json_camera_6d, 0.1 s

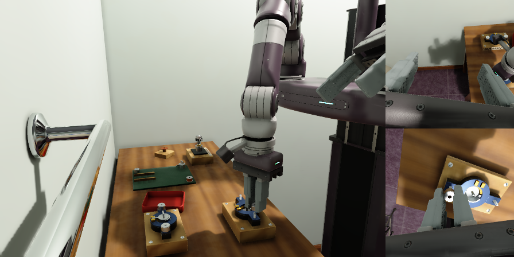R 139 164 633, 2 97 25, -66 -17 73, 16. L 223 -59 417, -74 68 -2, -5 -2 100, 94. Base. Camera 401, -2 -97 -25
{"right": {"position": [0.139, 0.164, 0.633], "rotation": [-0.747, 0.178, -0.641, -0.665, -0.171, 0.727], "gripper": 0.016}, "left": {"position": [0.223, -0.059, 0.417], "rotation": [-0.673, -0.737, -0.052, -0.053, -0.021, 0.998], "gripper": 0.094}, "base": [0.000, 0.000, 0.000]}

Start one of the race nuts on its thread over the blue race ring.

{"right": {"position": [0.138, 0.167, 0.635], "rotation": [-0.747, 0.178, -0.641, -0.665, -0.172, 0.727], "gripper": 0.007}, "left": {"position": [0.223, -0.059, 0.417], "rotation": [-0.673, -0.738, -0.051, -0.053, -0.020, 0.998], "gripper": 0.094}, "base": [0.000, 0.000, 0.000]}
